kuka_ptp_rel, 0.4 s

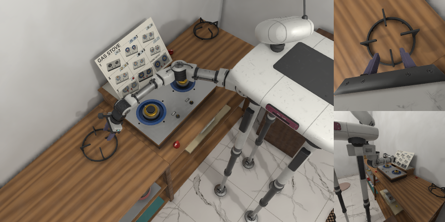R joints -19 84 -87 71 70 -59 -156, 645 631 898, 20 53 -82, 94 -35 0, 56. Torso joints 635. Base. Camera -152 835 2263, 42 -33 -85, -69 -72 -6

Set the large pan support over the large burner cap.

PTP_REL {A1 -1.51, A2 -1.13, A3 -0.72, A4 -3.12, A5 -0.09, A6 1.76, A7 -1.35}
GRIP(30.2)
